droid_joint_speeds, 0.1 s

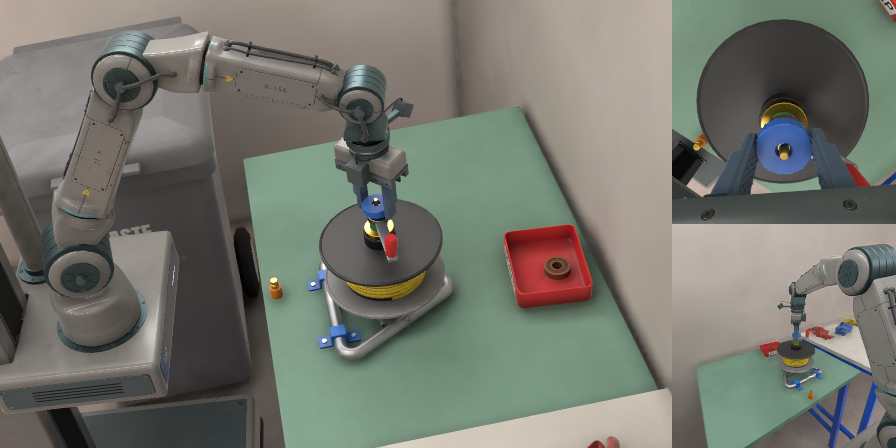R joints -13 22 -22 85 8 74 120, 579 -23 229, 0 0 -100, 77 -64 0, 44. Torso joints 386. Camera 591 -1305 1379, -5 73 -68, 99 -5 -12

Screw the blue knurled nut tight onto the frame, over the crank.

[-0.26, 0.05, -0.37, 0.00, 0.15, 0.02, 1.85, 0.69, 0.000]
